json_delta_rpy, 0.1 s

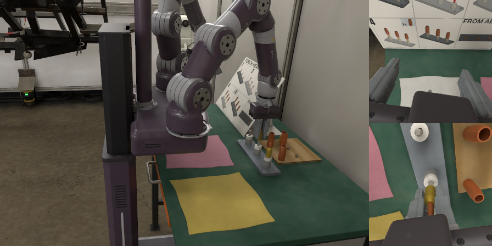R 370 -30 921, -1 0 -100, 100 2 -1, 17. L 295 367 1076, 47 3 -88, -12 -99 -9, 94. Base. Camera -97 -981 1414, 17 90 -41, 99 -16 4

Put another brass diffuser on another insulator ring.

{"right": {"position": {"x": 0.0, "y": 0.2, "z": -1.2}, "grip": 0.13}}
